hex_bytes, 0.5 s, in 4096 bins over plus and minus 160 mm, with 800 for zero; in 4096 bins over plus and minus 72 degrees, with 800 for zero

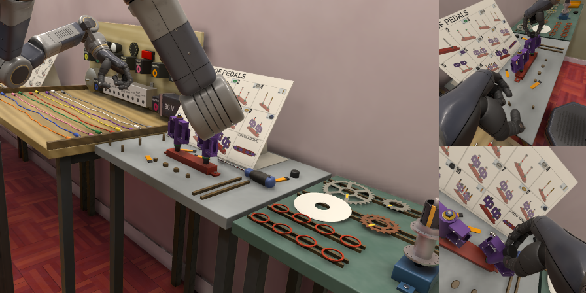R -11 244 993, 3 100 -1, 70 -2 71, 17, tips 15 31 124, 24 61 125, 7 65 125, -10 43 56, -22 42 51. L -318 210 1156, 3 88 -47, -100 0 -6, 14, tips 18 -27 106, 17 -67 108, 6 -44 74, -10 -40 66, -21 -39 60. Base. Camera 390, 3 30 95, 100 -9 0

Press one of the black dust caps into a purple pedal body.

804801835800800800FE88328E376C7E878C7CB7F577F7AE7F47FD802800800800800800800800800800DB7800800800800800800800800800800800800800800800800800800
